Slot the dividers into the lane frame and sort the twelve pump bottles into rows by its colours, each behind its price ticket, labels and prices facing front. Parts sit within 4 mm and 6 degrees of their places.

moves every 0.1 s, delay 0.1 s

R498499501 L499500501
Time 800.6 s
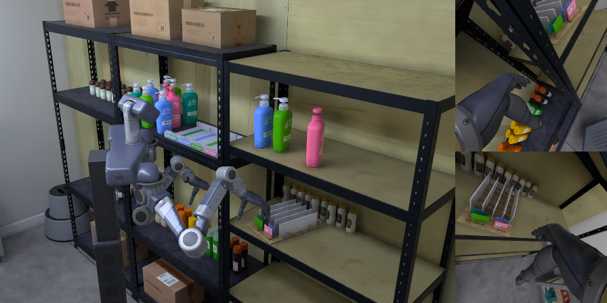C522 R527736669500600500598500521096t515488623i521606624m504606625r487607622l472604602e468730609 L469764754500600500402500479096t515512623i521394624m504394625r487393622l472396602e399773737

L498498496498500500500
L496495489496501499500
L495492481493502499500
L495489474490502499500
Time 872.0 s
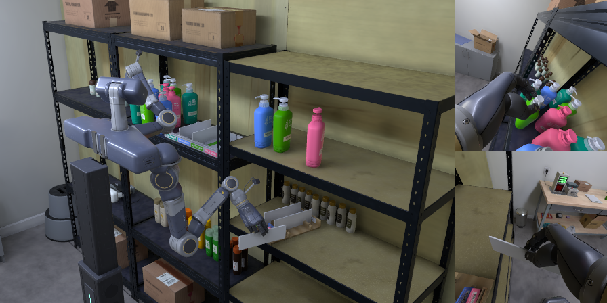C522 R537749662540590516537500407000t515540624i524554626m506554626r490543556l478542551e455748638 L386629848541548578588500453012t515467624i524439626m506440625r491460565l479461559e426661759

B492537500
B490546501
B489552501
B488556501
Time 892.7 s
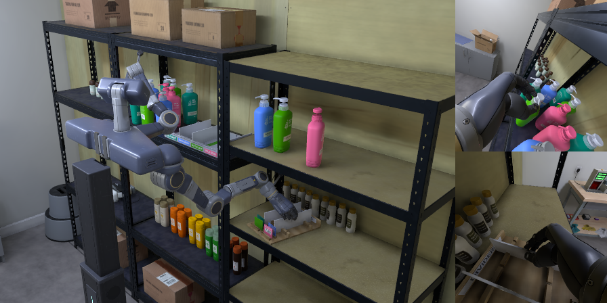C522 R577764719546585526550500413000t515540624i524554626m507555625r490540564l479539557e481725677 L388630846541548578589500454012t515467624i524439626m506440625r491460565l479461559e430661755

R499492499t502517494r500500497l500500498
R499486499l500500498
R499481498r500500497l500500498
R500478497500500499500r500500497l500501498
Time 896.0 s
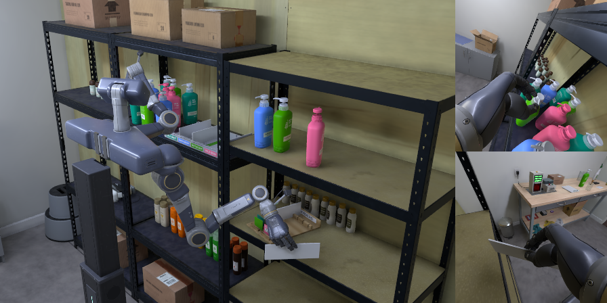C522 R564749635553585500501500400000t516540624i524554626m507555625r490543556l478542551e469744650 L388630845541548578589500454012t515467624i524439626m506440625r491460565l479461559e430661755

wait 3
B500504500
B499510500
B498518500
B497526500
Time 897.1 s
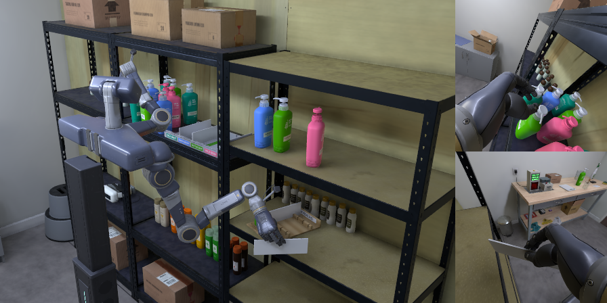C522 R550749646553585500501500400000t516540624i524554626m507555625r490543556l478542551e452744663 L374630857541548578589500454012t515467624i524439626m506440625r491460565l479461559e414661769

B494554499
B494558499
B493560500
B493562500
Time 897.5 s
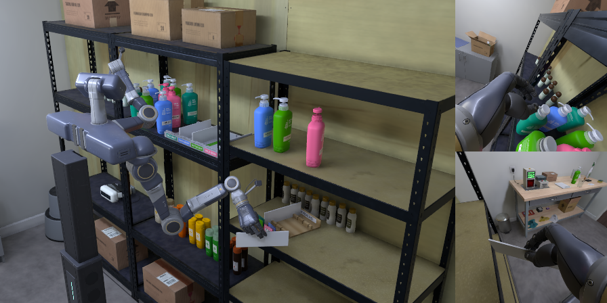C522 R531749661553585500500500400000t516540624i524554626m507555625r490543556l478542551e433744679 L355630873541548578589500453012t515467624i524439626m506440625r491460565l479461559e395661785

B493564499
B493564499
B492563499
B493561500
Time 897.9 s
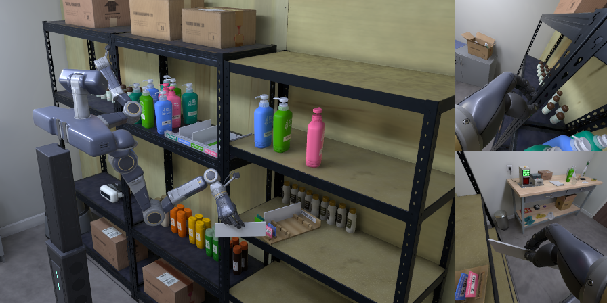C522 R509749680553585500500500400000t516540624i524554626m507555625r490543556l478542551e410744698 L333630892541548577588500453012t515467624i524439626m506440625r491460565l479461559e373661803

B493559500
B494556500
B494552499
B495548499
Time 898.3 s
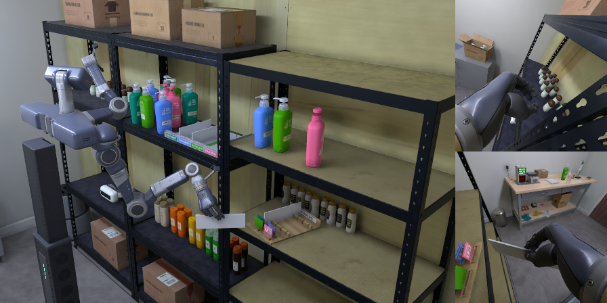C522 R488749697553585500500500400000t516540624i524554626m507555625r490543556l478542551e391744714 L313630909541548577588499453012t515467624i524439626m506440625r491460565l479461559e353661820

B495542500
B496536500
B496529500
B497523499
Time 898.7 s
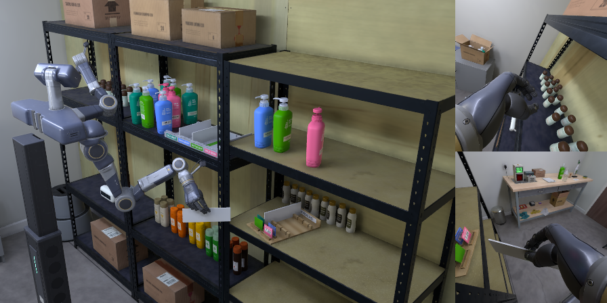C522 R474749708553585500500499400000t516540624i524554626m507555625r490543556l478542551e378744724 L299630921541548577588499453012t515467624i524439626m506440625r491460565l479461559e340661830

B498515499
B499508500
hold
hold
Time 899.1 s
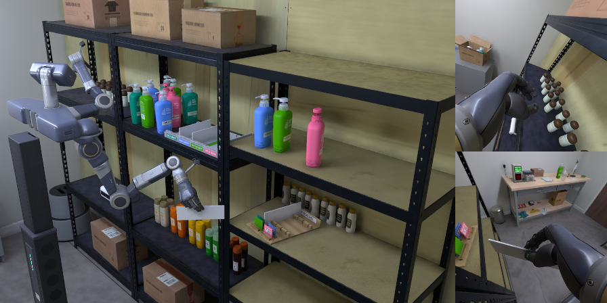C522 R469749712553585500500500400000t516540624i524554626m507555625r490543556l478542551e374744727 L294630924541548577588499453012t515467624i524439626m506440625r491460565l479461559e337661833

hold
hold
hold
hold
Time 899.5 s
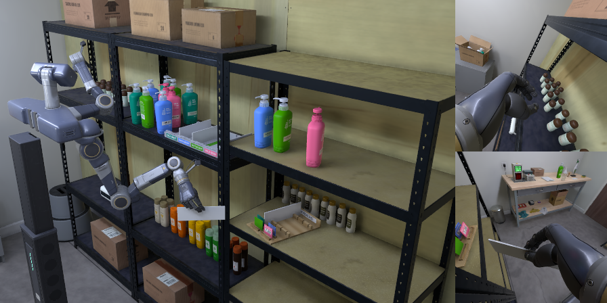C522 R470749711553585500500500400000t516540624i524554626m507555625r490543556l478542551e374744727 L296630923541548577588500453012t515467624i524439626m506440625r491460565l479461559e337661833

R495490502499498499500
R492482504497495498500
R488475506496493497500
R486468508495492496500
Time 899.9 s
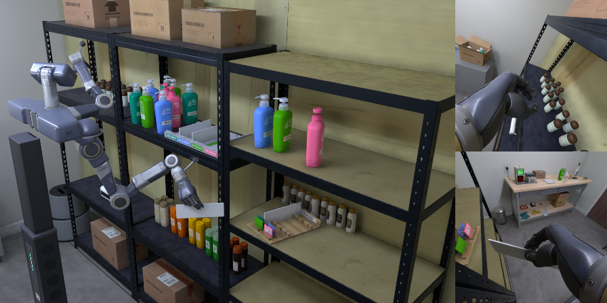C522 R468744713554584500505497400000t516540624i524554626m507555625r490543556l478542551e373745727 L295630924541548577588500453012t515467624i524439626m506440625r491460565l479461559e337661833

R484461511495490495500
R482456513494489494500
R481454515494490494500
R482455516495491494500
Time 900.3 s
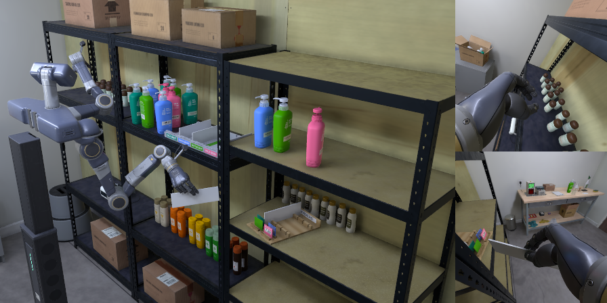C522 R461726718561579502520487403000t516540624i524554626m507555625r490543556l478542551e372745727 L295630923541548577588500453012t515467624i524439626m506440625r491460565l479461559e337661833

R484455517495491493500
R484455517496492493500
R485455518497494493500
R487455520497495493500
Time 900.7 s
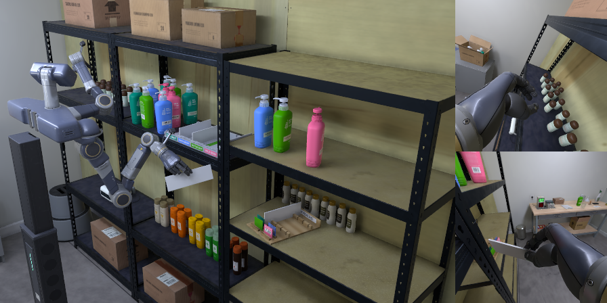C522 R454705726568573505530478407000t516540624i524554626m507555625r490543556l478542551e377742733 L295630924541548577588500453012t515467624i524439626m506440625r491460565l479461559e337661833

R490456523498495494500
R494457526499495495500
R500460529500496496500e512475538
R507465531501497498500e506472542
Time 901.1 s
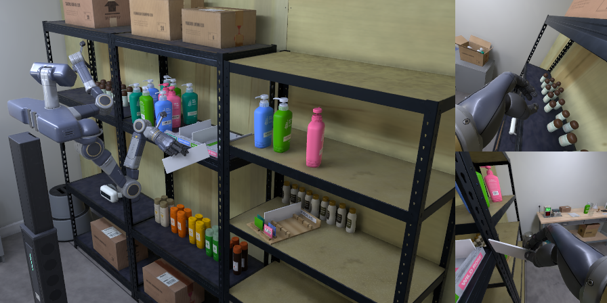C522 R451686738574567508534472410000t516540624i524554626m507555625r490543556l478542551e385732746 L295630924541548577588500453012t515467624i524439626m506440625r491460565l479461559e337661833

R515472533501497501500e506470538
R523478534502497503500t505517494i498491497m498493497e507468534
R529484535503498506500e510467527
R533489535503498507500
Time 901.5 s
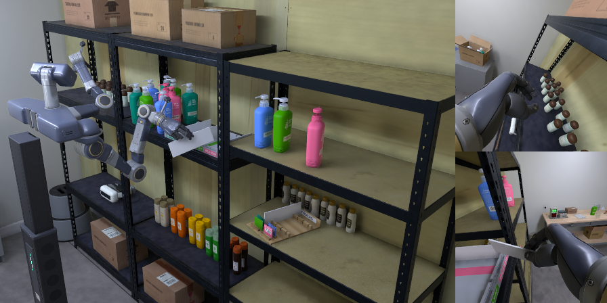C522 R460674754571569513539476411000t516540625i524554626m506555625r490543556l478542551e389717761 L295630924541548577588500453012t515467624i524439626m506440625r491460565l479461559e337661833

R535492535503496508500
R535494535504494509500
R534496536504492509500
R533497536503491509500
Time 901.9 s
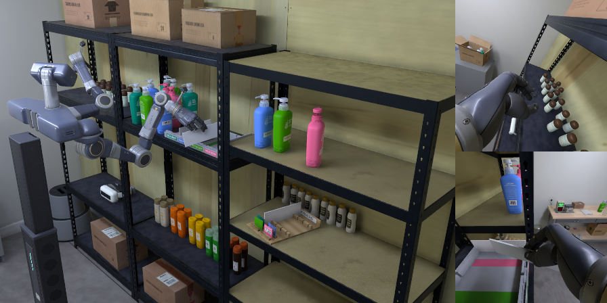C522 R475671771560577520548486413000t516540625i525554626m505555625r490543556l478542551e395701767 L295630924541548577588500453012t515467624i524439626m506440625r491460565l479461559e337661833

R530499533502490509500
R527502530502490509500
R524505524502491507500
R518507518502493505500
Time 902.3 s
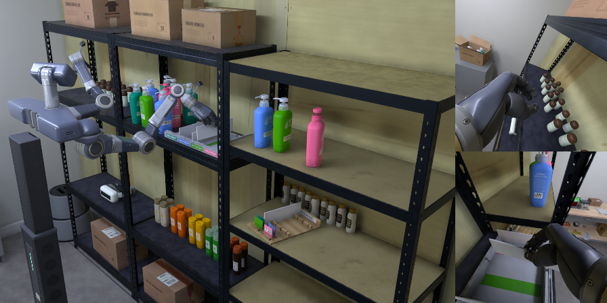C522 R488672786545584530561496421000t516540625i525554626m505555625r490543556l478542551e400686768 L295630924541548577588500453012t515467624i524439626m506440625r491460565l479461559e337661833

R510511510502496503500
R504513503
R501509499
Rt503517494i497490496m500494497
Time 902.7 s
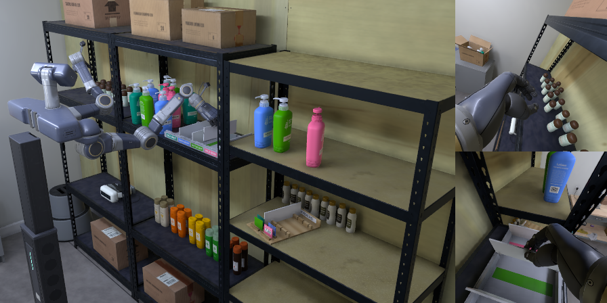C522 R492677791540585534565500424000t516540625i525554626m505555625r490543556l478542551e401686767 L295630924541548577588500453012t515467624i524439626m506440625r491460565l479461559e337661833

hold
hold
hold
hold
